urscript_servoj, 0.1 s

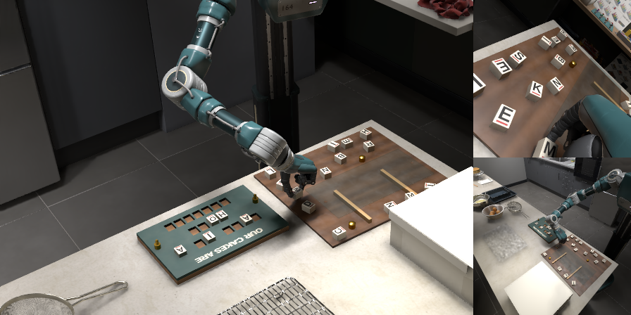R joints 39 39 -50 78 90 -83 -90, 483 -148 46, 1 0 -100, -40 92 0, 13, tips 15 26 124, 16 64 125, 6 44 70, -10 40 62, -21 40 56. Torso joints 888. Base. Camera 1990 -693 1268, -80 21 -57, 30 95 -7
servoj([0.6854, 0.6738, -0.8723, 1.3610, 1.5662, -1.4551, -1.5767])
rq_move(222)
set_thumb([0.015, 0.026, 0.124])
set_index([0.016, 0.064, 0.125])
set_middle([0.006, 0.044, 0.070])
set_ring([-0.010, 0.040, 0.062])
set_little([-0.021, 0.040, 0.056])
set_torso([0.888])
set_base([0.000, 0.000, 0.0000])

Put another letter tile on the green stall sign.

servoj([0.6924, 0.7491, -0.8390, 1.4525, 1.6065, -1.4487, -1.4674])
rq_move(255)
set_thumb([0.016, 0.039, 0.121])
set_index([0.017, 0.053, 0.122])
set_middle([0.006, 0.044, 0.067])
set_ring([-0.010, 0.040, 0.059])
set_little([-0.021, 0.040, 0.054])
set_base([0.000, 0.000, 0.0002])
